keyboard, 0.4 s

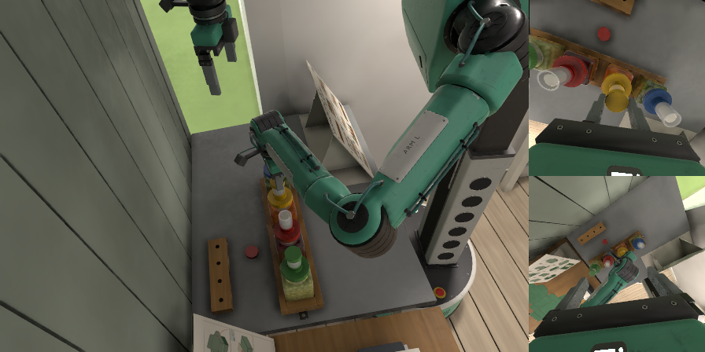R -146 449 691, 0 100 0, 23 0 97, 110. L -71 835 702, 0 100 0, -30 0 95, 42. Base. Camera 1062, -10 75 65, 99 13 0

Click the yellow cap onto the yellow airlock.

L> d1 r1 w4 x10
